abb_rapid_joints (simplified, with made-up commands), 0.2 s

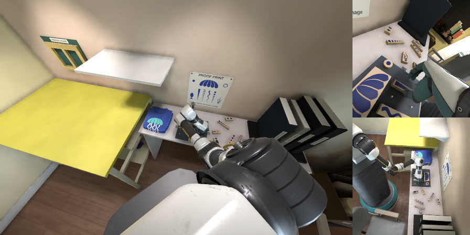R joints 15 17 65 -13 -106 130, 337 -462 59, -2 -2 -100, -76 -65 3, 33, tips 15 23 124, 23 70 125, 7 71 125, -10 42 60, -22 40 54. Torso joints 410. Base. Head -34 52. Camera 58 -47 806, 51 -35 -79, -57 -82 0
MoveAbsJ [15.0,16.7,64.7,-12.8,-106.1,130.3], v10, fine, tool0;
g_MoveTo 32.8;
Set_thumb [15.4,22.7,124.2];
Set_index [23.1,70.0,125.2];
Set_middle [7.3,71.0,125.0];
Set_ring [-10.0,41.5,59.8];
Set_little [-21.5,40.0,53.8];
Set_torso [409.8];
Set_base [0.0,0.0,0.0];
Set_head [-34.5,51.5];

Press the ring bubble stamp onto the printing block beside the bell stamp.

MoveAbsJ [6.4,21.7,74.8,-9.6,-104.3,124.2], v300, fine, tool0;
g_MoveTo 33.7;
Set_thumb [15.5,22.7,124.5];
Set_index [24.0,71.2,125.2];
Set_middle [7.3,71.5,124.9];
Set_ring [-10.0,40.7,64.4];
Set_little [-20.6,38.1,57.1];
Set_head [-34.3,51.5];
